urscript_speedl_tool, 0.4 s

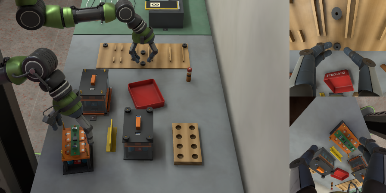R -214 831 730, 0 100 0, -86 0 51, 106, tips 0 -62 145, 12 61 146, -12 61 147. L -10 963 1253, 0 100 0, 99 0 -10, 29, tips 0 24 146, 12 -22 147, -12 -23 146. Base. Camera 1004, 0 69 73, 100 0 0

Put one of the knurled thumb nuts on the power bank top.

speedl(in_tool([0.000, 0.000, 0.000, 0.00, 0.00, 0.00]), a=5) # right
rq_move(40) # right
set_thumb([0.000, 0.000, 0.000]) # right
set_index([0.000, 0.000, 0.000]) # right
set_middle([0.000, 0.000, 0.000]) # right
speedl(in_tool([0.000, 0.000, 0.022, 0.00, 0.00, 0.00]), a=5) # left
rq_move(214) # left
set_thumb([0.000, -0.015, -0.001]) # left
set_index([0.000, 0.016, 0.000]) # left
set_middle([0.000, 0.017, 0.003]) # left
set_base([0.000, 0.000, 0.000])
